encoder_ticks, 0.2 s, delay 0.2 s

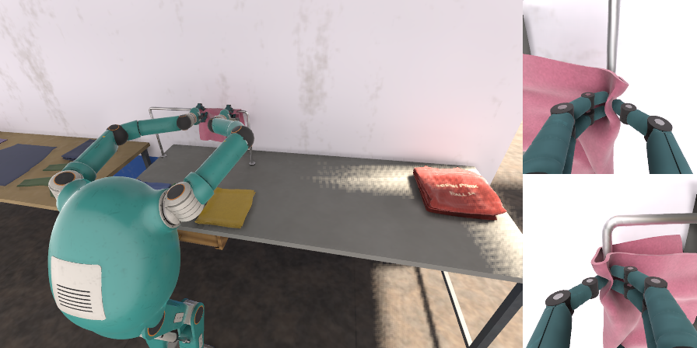R joints 125 55 -100 82 22 -49 -82, 804 -148 1143, 99 0 -14, -14 0 -99, 3, tips 0 -11 143, 12 9 146, -12 8 146. L joints 121 35 -84 68 -159 59 88, 808 20 1145, 99 2 -14, 14 -1 99, 3, tips 0 10 144, 12 -10 145, -12 -10 145. Torso joints 415. Base. Camera -531 -678 1683, 80 23 -55, 24 -97 -6
3475,2670,915,2983,2293,1494,1120,3,0,-11,143,12,9,146,-12,8,146,3419,2446,1087,2818,242,2718,3045,3,0,10,144,12,-10,145,-12,-10,145,415,0,0,2048

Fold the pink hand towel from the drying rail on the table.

3482,2672,914,2984,2308,1495,1110,0,0,-4,140,12,0,142,-12,0,142,3424,2447,1090,2819,254,2720,3037,0,0,2,140,12,-3,143,-12,-3,143,415,0,0,2048
